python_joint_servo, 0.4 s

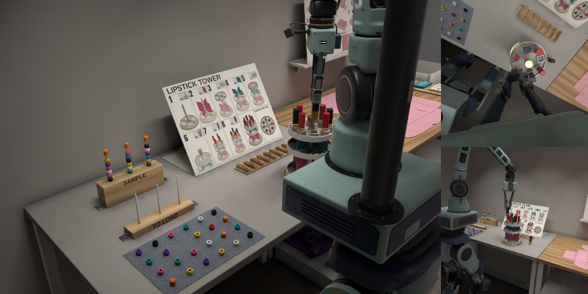R joints 34 4 -3 125 1 51 -83, 310 -209 1028, 0 1 -100, 71 -71 -1, 17. Torso joints 372. Base. Camera -368 711 1408, 69 -58 -43, -65 -76 -3
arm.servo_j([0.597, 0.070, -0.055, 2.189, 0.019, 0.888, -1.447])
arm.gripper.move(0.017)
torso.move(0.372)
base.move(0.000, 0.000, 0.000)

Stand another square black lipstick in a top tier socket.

arm.servo_j([0.598, 0.132, -0.058, 2.231, 0.017, 0.779, -1.452])
arm.gripper.move(0.000)
